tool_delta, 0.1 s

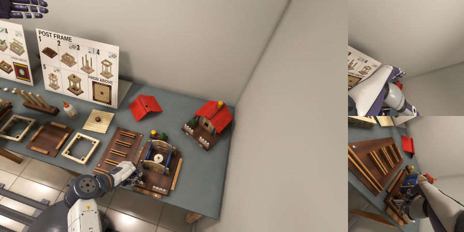R -122 707 180, 48 87 -14, 28 0 96, 1, tips 15 39 124, 24 55 125, 6 55 125, -10 41 61, -21 40 55. L -366 224 475, 94 -1 -35, -33 -33 -88, 96, tips 15 12 123, 21 -106 124, 4 -106 125, -13 -107 122, -28 -104 102. Base. Camera 766, 2 83 55, 100 -3 0

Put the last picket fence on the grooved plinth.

R502499502498506501499t501505498i499497499m500498499r500500500l501500500 L500500500 B500500500
